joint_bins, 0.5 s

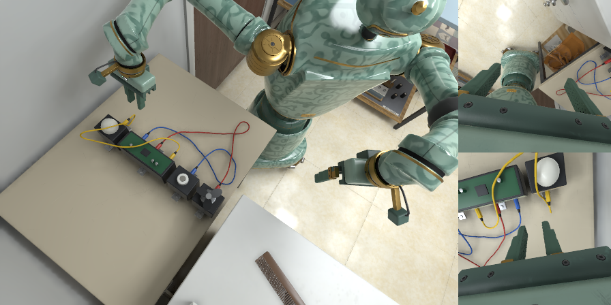R joints 89 137 -64 115 136 -105 55, 218 -614 156, 12 -13 -98, -64 -77 2, 26. L joints 126 -16 -74 47 164 -148 123, 503 -111 242, -14 -1 -99, -12 -99 2, 110. Torso joints 170. Base. Camera 628 -455 775, -36 14 -92, 9 99 11

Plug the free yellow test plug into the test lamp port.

112 134 152 137 147 126 141 61 128 128 128 128 128 128 128 255 128 128 128 128
